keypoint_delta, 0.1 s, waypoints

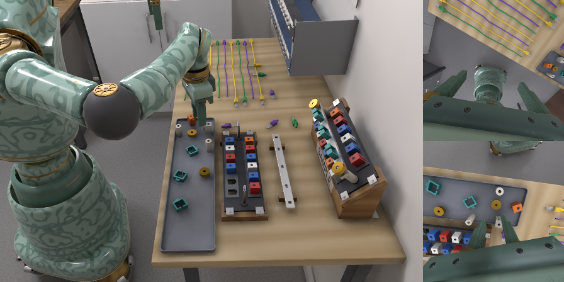R -55 553 715, 1 100 -1, -34 1 94, 32. L -183 397 1004, 0 100 0, 27 0 -96, 110. Camera 625, -3 67 75, 100 4 0

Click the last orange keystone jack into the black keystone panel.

R478509543504500504495499500 L500499500499501499499501499
